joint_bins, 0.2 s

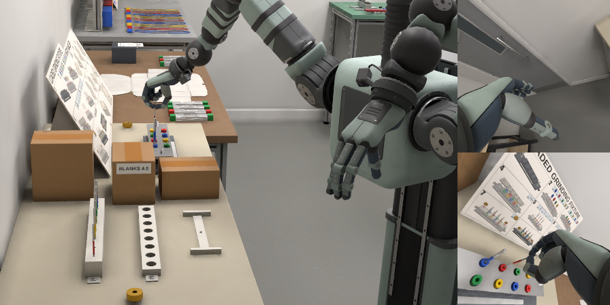R joints 148 28 -78 109 -41 11 -12, 293 -650 142, 9 -10 -99, 68 -72 13, 0, tips 15 31 91, 17 43 92, 5 36 59, -8 35 52. L joints 166 55 44 99 80 -13 -43, 470 381 330, 0 0 -100, -97 -23 0, 81, tips 13 10 103, 18 -89 104, 3 -89 105, -11 -90 102. Torso joints 728. Base. Camera 1155 1148 718, -49 -80 -33, -86 51 4

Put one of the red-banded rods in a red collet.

128 128 128 128 128 128 128 0 128 128 128 128 128 128 128 128 128 128 128 128 128 128 128 128 128 128 128 255 128 128 128 128 128 128 128 128 128 128 128 128 128 128 128 128
